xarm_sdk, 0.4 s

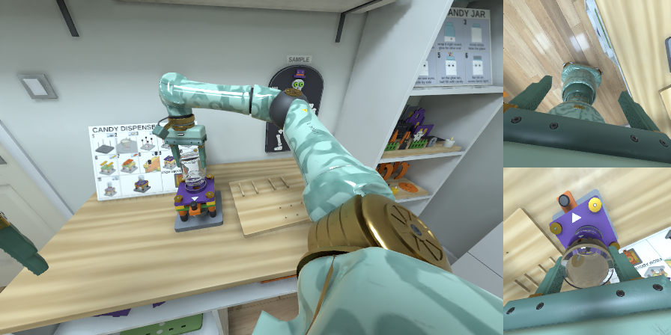R 546 -380 207, 0 1 -100, 90 44 0, 68. L 412 18 285, 0 0 -100, 0 -100 0, 110. Base. Head -60 32. Camera 144 -78 479, 43 -73 -53, -86 -51 0
right.set_servo_cartesian([545.8, -380.2, 206.8, 180.0, -0.3, 116.2])
right.set_gripper_position(529)
left.set_servo_cartesian([411.9, 17.9, 285.0, -180.0, 0.0, 0.0])
left.set_gripper_position(850)
base.move(0.0, 0.0, 0.0)
head.move(-59.5, 31.8)

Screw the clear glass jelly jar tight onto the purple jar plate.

right.set_servo_cartesian([547.6, -381.6, 192.2, 180.0, -0.3, 116.1])
right.set_gripper_position(495)
left.set_servo_cartesian([411.9, 17.8, 285.0, -180.0, 0.0, 0.0])
base.move(0.1, 0.1, 0.0)
